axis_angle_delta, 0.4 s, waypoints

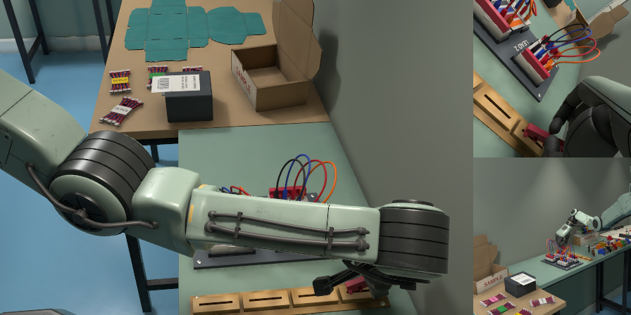R 765 -124 49, 27 -2 -96, 0 100 -2, 0, tips 22 43 129, 25 67 131, 8 54 77, -14 51 69. Base. Camera 516 -525 633, 8 77 -64, 100 -9 1

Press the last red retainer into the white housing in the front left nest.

position: -1.5 1.5 3.7; thumb: 0.0 0.5 -0.2; index: 0.1 -0.4 -0.2; middle: 0.0 0.0 -0.1; ring: 0.0 0.0 -0.1
base: 0.0 0.0 0.0
